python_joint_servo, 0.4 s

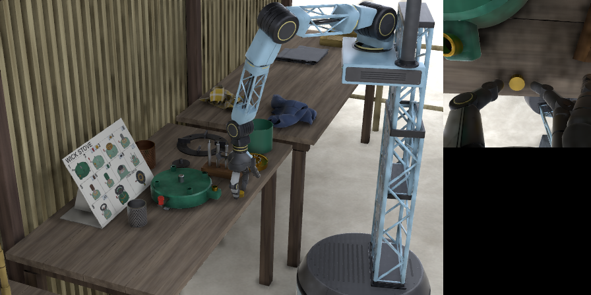R joints -46 77 -18 101 80 18 67, 550 289 30, -1 0 -100, -26 -97 1, 53, tips 0 -40 176, 30 124 157, 0 37 178, -30 122 159. Torso joints 813. Base. Camera 246 2767 1420, 14 -89 -43, -99 -15 0
arm.servo_j([-0.799, 1.343, -0.306, 1.761, 1.388, 0.308, 1.177])
arm.gripper.move(0.053)
arm.move_thumb(0.000, -0.040, 0.176)
arm.move_index(0.030, 0.124, 0.157)
arm.move_middle(0.000, 0.037, 0.178)
arm.move_ring(-0.030, 0.122, 0.159)
torso.move(0.813)
base.move(0.000, 0.000, 0.000)

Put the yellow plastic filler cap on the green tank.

arm.servo_j([-0.791, 1.354, -0.297, 1.750, 1.395, 0.300, 1.167])
arm.gripper.move(0.054)
arm.move_index(0.030, 0.124, 0.158)
arm.move_ring(-0.030, 0.125, 0.157)
